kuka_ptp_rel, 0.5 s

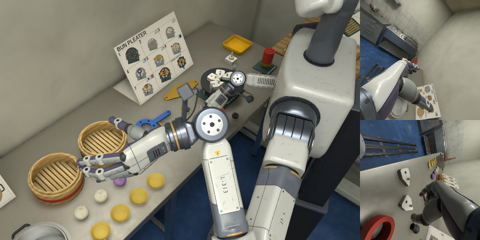R joints -23 26 1 110 64 -53 -105, 381 -238 62, 54 -2 -84, 6 100 1, 36, tips 15 11 124, 15 82 126, 6 44 74, -10 41 66, -21 39 59. L joints -2 74 46 140 36 -96 135, 438 474 667, 97 -4 -22, -3 -100 4, 96, tips 15 12 123, 21 -106 124, 4 -106 125, -13 -107 122, -28 -104 102. Torso joints 888. Base. Camera 158 839 1220, 20 -64 -74, -94 -35 4

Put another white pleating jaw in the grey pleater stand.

R: PTP_REL {A1 0.41, A2 -0.49, A3 -0.55, A4 -2.03, A5 0.54, A6 0.91, A7 -1.80}
